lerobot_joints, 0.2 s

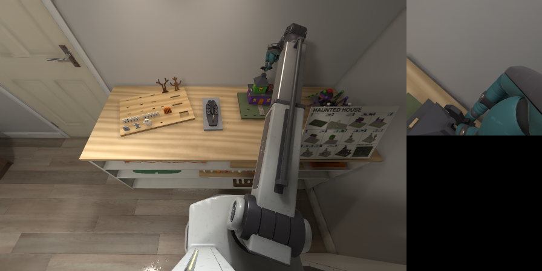R joints 18 101 264 12 -74 -22, 830 -199 270, -12 0 -99, 99 7 -12, 0, tips 21 37 123, 19 53 120, 5 29 74, -8 26 70, -17 29 63. Torso joints 613. Base. Head 0 57. Camera 24 170 800, 54 0 -84, 0 -100 0
{"j1.pos": 17.8, "j2.pos": 101.5, "j3.pos": 264.1, "j4.pos": 11.8, "j5.pos": -73.5, "j6.pos": -22.2, "grip.pos": 0, "thumb_x.pos": 20.6, "thumb_y.pos": 37.3, "thumb_z.pos": 122.9, "index_x.pos": 19.5, "index_y.pos": 53.1, "index_z.pos": 120.5, "middle_x.pos": 5.5, "middle_y.pos": 28.8, "middle_z.pos": 73.6, "ring_x.pos": -8.1, "ring_y.pos": 26.1, "ring_z.pos": 70.2, "little_x.pos": -17.5, "little_y.pos": 28.8, "little_z.pos": 63.1, "t1.pos": 613.2, "forward.pos": 0.0, "left.pos": 0.0, "turn_left.pos": 0.0, "pan.pos": 0.0, "tilt.pos": 57.3}

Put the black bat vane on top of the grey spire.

{"j1.pos": 17.5, "j2.pos": 101.5, "j3.pos": 273.6, "j4.pos": 10.6, "j5.pos": -75.7, "j6.pos": -21.1, "grip.pos": 0, "thumb_x.pos": 21.2, "thumb_y.pos": 47.6, "thumb_z.pos": 119.4, "index_x.pos": 19.7, "index_y.pos": 42.8, "index_z.pos": 116.7, "middle_x.pos": 5.5, "middle_y.pos": 28.8, "middle_z.pos": 73.6, "ring_x.pos": -8.4, "ring_y.pos": 25.6, "ring_z.pos": 68.5, "little_x.pos": -16.7, "little_y.pos": 29.5, "little_z.pos": 64.4, "t1.pos": 613.2, "forward.pos": 0.0, "left.pos": 0.1, "turn_left.pos": 0.0, "pan.pos": 0.0, "tilt.pos": 57.2}
